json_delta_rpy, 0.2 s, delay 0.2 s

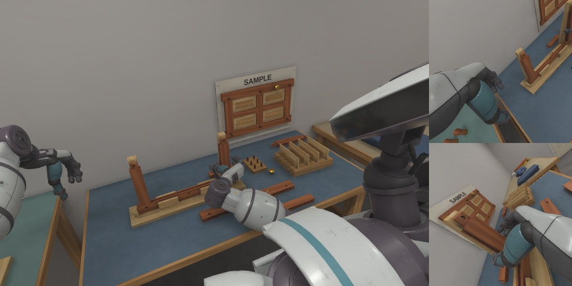R 814 21 952, 97 -6 -22, -7 -100 -5, 62, tips 23 16 153, 33 98 154, 10 99 154. L 699 619 1135, -1 0 -100, -96 30 1, 61, tips 21 -17 153, 34 -99 155, 9 -99 154. Base. Camera -65 370 1610, 82 -28 -50, -37 -93 -9

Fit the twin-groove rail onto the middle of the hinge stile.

{"right": {"position": {"x": -22.1, "y": -1.6, "z": 6.4}, "rotation": {"roll": -0.8, "pitch": 0.4, "yaw": 0.7}, "grip": 0.51, "thumb": {"thumb_x": -0.8, "thumb_y": 1.1, "thumb_z": 0.0}}, "left": {"position": {"x": 0.4, "y": -0.9, "z": 0.0}, "rotation": {"roll": 0.0, "pitch": -0.5, "yaw": 0.0}}}
